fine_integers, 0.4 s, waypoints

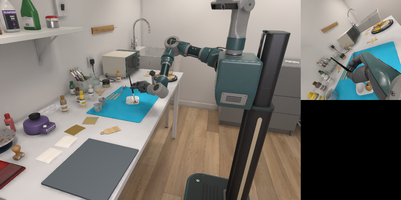R 590 -126 115, 97 8 -25, 8 -100 0, 4, tips 15 38 124, 24 57 125, 6 56 125, -10 42 56, -22 42 51. Base. Camera 146 957 554, 26 -87 -41, -96 -29 1
59012,-12553,11546,-24457,-1025,-18954,358,1513,3815,12424,2370,5714,12525,559,5634,12538,-997,4189,5606,-2192,4165,5071,0,0,0

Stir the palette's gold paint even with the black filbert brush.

59012,-12553,11146,-24427,-1154,-18928,0,1633,5419,11826,2187,5020,12271,528,4783,12147,-1045,4136,5672,-2156,4166,5057,8,-60,-2
